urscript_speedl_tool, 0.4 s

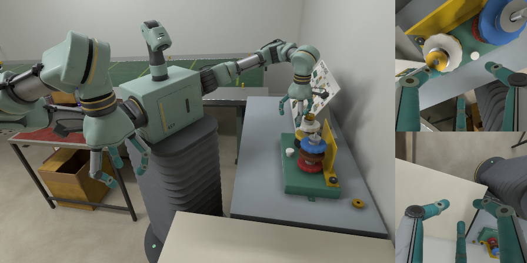R -192 332 383, 0 100 0, 45 0 89, 52, tips 0 -34 146, 30 17 146, -29 17 146. L 358 519 860, -1 100 0, -21 0 -98, 96, tips 0 59 147, 38 -32 147, -52 -30 147. Base. Camera 736, -5 54 84, 100 10 0

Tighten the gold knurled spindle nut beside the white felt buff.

speedl(in_tool([-0.001, 0.001, 0.000, 0.00, 0.00, 0.00]), a=5) # right
rq_move(163) # right
set_thumb([0.000, 0.000, 0.000]) # right
set_index([0.000, 0.000, 0.000]) # right
set_middle([0.000, 0.000, 0.000]) # right
speedl(in_tool([0.005, -0.007, -0.026, 0.00, 0.00, 0.00]), a=5) # left
rq_move(133) # left
set_thumb([0.000, -0.019, 0.000]) # left
set_index([-0.036, 0.023, -0.001]) # left
set_middle([0.033, 0.019, 0.000]) # left
set_base([0.001, 0.001, -0.001])
